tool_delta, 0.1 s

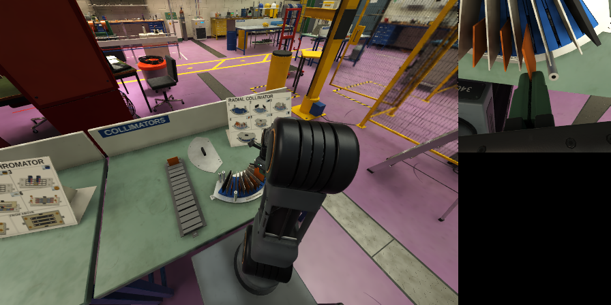R 155 541 422, 0 100 0, 70 0 72, 1. Base. Camera 675, 0 71 71, 100 0 0

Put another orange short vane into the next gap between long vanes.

R500500527500500500499 B500500500
